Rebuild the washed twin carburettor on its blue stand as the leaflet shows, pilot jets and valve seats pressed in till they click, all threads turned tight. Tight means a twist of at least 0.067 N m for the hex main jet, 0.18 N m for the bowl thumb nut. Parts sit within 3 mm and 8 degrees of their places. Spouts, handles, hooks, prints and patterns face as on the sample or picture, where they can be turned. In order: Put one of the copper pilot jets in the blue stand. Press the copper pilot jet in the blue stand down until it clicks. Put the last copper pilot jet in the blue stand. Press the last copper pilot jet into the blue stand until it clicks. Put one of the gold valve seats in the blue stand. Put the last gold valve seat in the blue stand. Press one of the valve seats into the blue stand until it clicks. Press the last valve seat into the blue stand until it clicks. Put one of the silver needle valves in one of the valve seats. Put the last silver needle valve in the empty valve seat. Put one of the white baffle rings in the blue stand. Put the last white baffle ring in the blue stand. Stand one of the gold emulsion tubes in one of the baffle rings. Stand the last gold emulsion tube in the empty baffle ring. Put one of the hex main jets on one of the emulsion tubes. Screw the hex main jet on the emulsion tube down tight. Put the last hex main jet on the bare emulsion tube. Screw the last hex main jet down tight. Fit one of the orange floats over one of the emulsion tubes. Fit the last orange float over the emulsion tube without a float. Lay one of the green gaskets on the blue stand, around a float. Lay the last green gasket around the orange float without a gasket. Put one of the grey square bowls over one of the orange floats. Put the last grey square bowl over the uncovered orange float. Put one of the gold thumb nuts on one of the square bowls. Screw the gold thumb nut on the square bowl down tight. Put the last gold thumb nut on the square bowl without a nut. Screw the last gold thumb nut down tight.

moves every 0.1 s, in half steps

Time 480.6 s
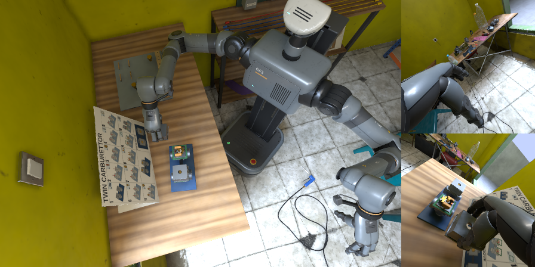C567 R449724344501600500504500400057t517509624i527582624m506583625r486542556e464701452 L614706245500600500483500598096t517513622i529394623m506393625r482393621e673704318

R583490425499490499500
R573498434499492501500
R561508448499492501500
R538520467
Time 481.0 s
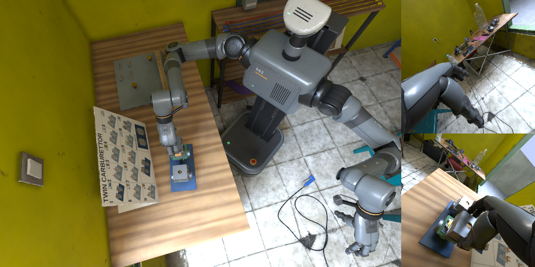C567 R465723330500600500511500401057t517509624i527582624m506583625r486542556e462704439 L614706245500600500483500598096t517513622i529394623m506393625r482393621e673704318

R516528488499498499500
R503520500
hold
R500498500
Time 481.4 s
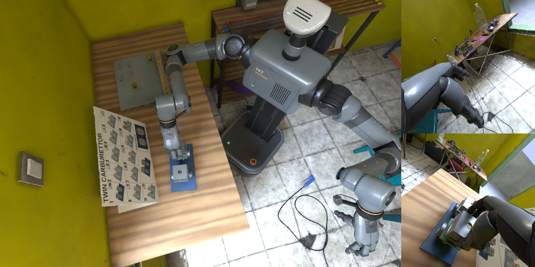C567 R468727328501600500512499401057t517509624i527582624m506583625r486542556e463707438 L614706245500600500483500598096t517513622i529394623m506393625r482393621e673704318

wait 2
R500500500
hold
Rt502520498r500501500
hold
